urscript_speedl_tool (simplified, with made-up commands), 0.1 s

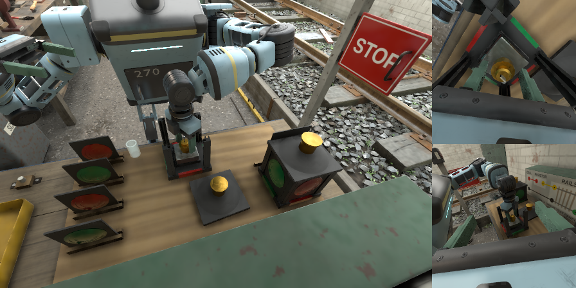R -381 226 470, 99 15 -4, -3 -5 -100, 110. L -85 481 443, 0 100 -1, 72 -1 -70, 58. Base. Camera 578, 3 73 68, 100 -3 0

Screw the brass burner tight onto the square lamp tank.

right: speedl(in_tool([0.000, 0.000, 0.000, 0.00, 0.00, 0.00]), a=5)
right: rq_move(0)
left: speedl(in_tool([0.001, 0.001, 0.000, 0.05, -0.05, -2.05]), a=5)
left: rq_move(120)
set_base([0.000, 0.000, 0.00])
